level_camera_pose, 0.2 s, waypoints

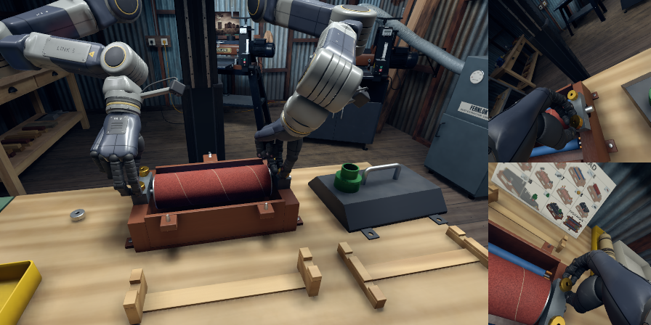R -213 282 418, 0 100 -1, 6 -1 -100, 12, tips 6 35 122, 25 64 126, 6 60 124, -10 42 56, -22 42 51. L 79 278 470, -1 100 0, 43 0 -90, 11, tips 10 -35 123, 25 -64 125, 6 -56 124, -10 -42 56, -22 -42 51. Base. Camera 397, 0 48 88, 100 0 0
R447571355500600499506499400012t500500500i500500500m500500500r500500500l500500500 L520569368499600500543500410011t500500500i500500500m500500500r500500500l500500500 B500500500

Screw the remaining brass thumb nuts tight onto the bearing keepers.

R447570355500600500506500400000t509513496i498489497m500497499r501500500l501499501 L521570368500600500543500410000t502497499i500503499m500501500 B501500500
